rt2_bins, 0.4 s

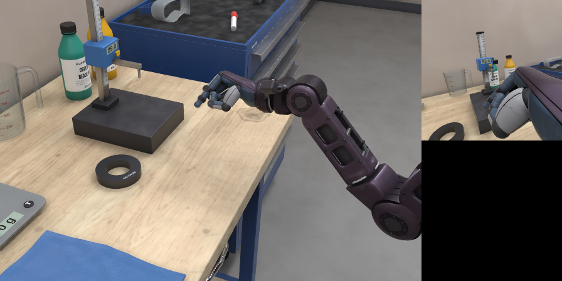R 554 -249 145, 72 46 -53, 68 -64 37, 0, tips 18 37 68, 14 40 105, 5 37 62, -9 34 56, -19 33 51. Camera 229 477 595, 32 -77 -56, -92 -39 1

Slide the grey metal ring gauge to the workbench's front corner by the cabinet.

0 179 168 106 84 160 117 255 128 128 128 128 128 128 128 128 128 128 128 128 128 128 128
